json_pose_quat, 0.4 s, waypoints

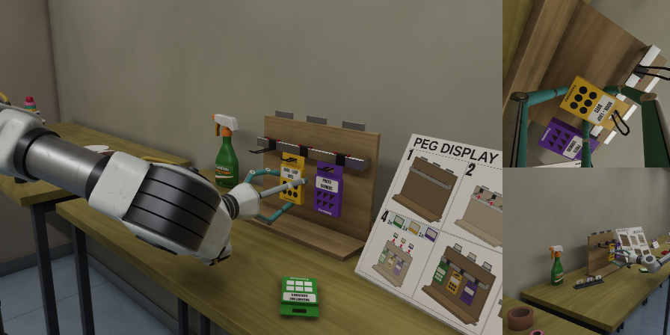R 693 -273 136, 100 6 1, -1 1 100, 78, tips 0 -45 199, 39 23 199, -39 22 200. Base. Camera -67 -1004 485, 63 73 -27, 76 -65 1
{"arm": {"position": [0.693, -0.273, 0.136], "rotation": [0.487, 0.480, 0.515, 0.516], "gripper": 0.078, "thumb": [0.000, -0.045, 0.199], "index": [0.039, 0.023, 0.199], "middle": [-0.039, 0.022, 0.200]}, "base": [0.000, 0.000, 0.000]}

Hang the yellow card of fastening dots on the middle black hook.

{"arm": {"position": [0.693, -0.273, 0.135], "rotation": [0.484, 0.479, 0.520, 0.516], "gripper": 0.081, "thumb": [0.000, -0.047, 0.199], "index": [0.041, 0.024, 0.199], "middle": [-0.041, 0.023, 0.200]}, "base": [-0.001, 0.000, 0.000]}
